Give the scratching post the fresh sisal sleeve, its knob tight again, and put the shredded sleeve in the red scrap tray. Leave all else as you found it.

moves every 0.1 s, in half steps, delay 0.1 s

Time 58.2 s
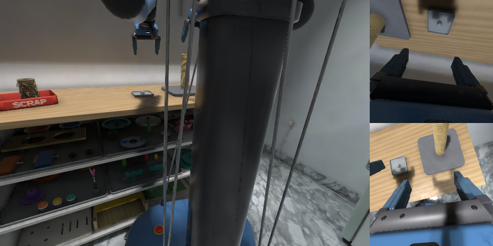C522 R507486481477579557593499538094e576469397 L449502481482583553405499469094e461470373

L439506435467558557500
L439508435463558554500
L439508435458556551500
L439506435454556548500
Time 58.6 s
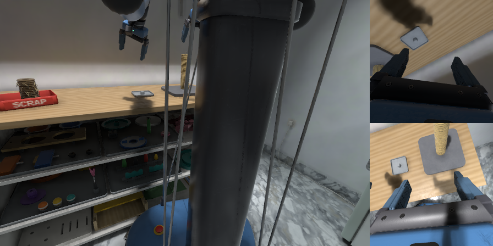C522 R508487481476579557592500539094e576469397 L436504466468585542412457519094e463469365

L439506435453556546500
L439506433449556543500
L439506433445554540500
L439504435444554536500
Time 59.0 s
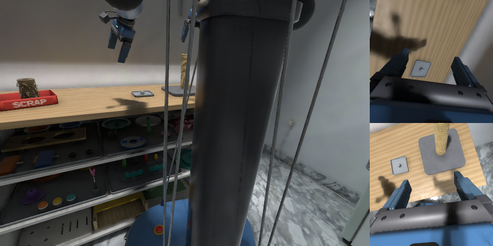C522 R508487481476579557592500539094e576469397 L422505452454585526447450569094e465468359

L439504435443554534500
L439504435441552531500
L444504440444548528500
L456504453455536520500
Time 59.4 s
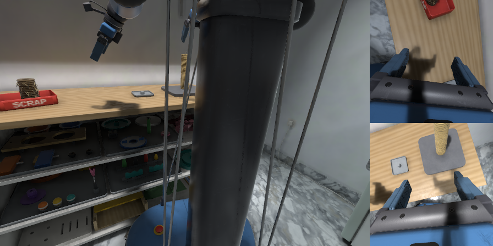C522 R508487481476579557592500539094e576469397 L409506438442580511491480598094e469467356

L470502468469524514500
L485500483482512507500
L497500495493504503500
hold
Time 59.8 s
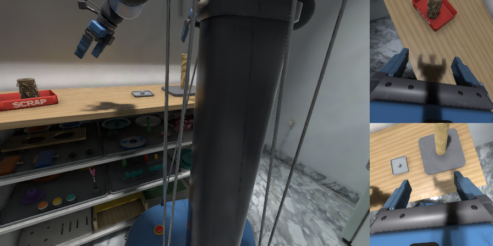C522 R508487481476579557592500539094e576469397 L404506431436577505508500600094e471466354

hold
hold
B501496500
B502490500
B504482500
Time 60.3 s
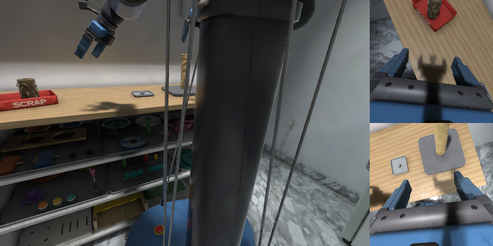C522 R508486481476579557592500538094e576469397 L404507432436577505508500600094e472466355

R506500503 B506475500
B508468499
B509462499
B510456500
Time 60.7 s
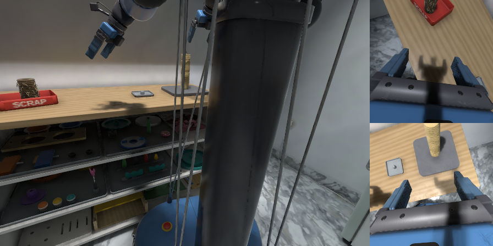C522 R517486486477579557592500538094e586469402 L414507437436577505508500600094e481466360

B512450500
B513446499
B514442499
B514438499
